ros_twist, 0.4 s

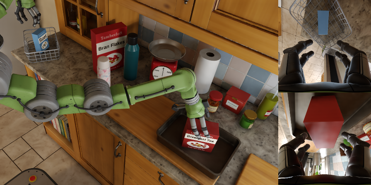R 627 -657 149, 24 -44 -87, 88 47 0, 91, tips 19 -54 147, 18 53 147, -18 54 146, -18 -53 147. L 537 423 227, 0 1 -100, 37 -93 0, 63, tips 18 40 146, 18 -39 146, -18 -39 146, -18 39 146. Camera -56 -811 903, 59 43 -69, 64 -76 7

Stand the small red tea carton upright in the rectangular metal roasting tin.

right_twist: {linear: {x: -0.067, y: 0.059, z: 0.155}, angular: {x: 0.00, y: 0.00, z: 0.00}}
right_gripper: {position: 0.093}
right_thumb: {thumb_x: 0.000, thumb_y: 0.000, thumb_z: 0.000}
right_index: {index_x: 0.000, index_y: 0.000, index_z: 0.000}
right_middle: {middle_x: 0.000, middle_y: 0.000, middle_z: 0.000}
right_ring: {ring_x: 0.000, ring_y: 0.000, ring_z: 0.000}
left_twist: {linear: {x: 0.000, y: 0.000, z: 0.000}, angular: {x: 0.00, y: 0.00, z: 0.00}}
left_gripper: {position: 0.063}
left_thumb: {thumb_x: 0.000, thumb_y: 0.000, thumb_z: 0.000}
left_index: {index_x: 0.000, index_y: 0.000, index_z: 0.000}
left_middle: {middle_x: 0.000, middle_y: 0.000, middle_z: 0.000}
left_ring: {ring_x: 0.000, ring_y: 0.000, ring_z: 0.000}
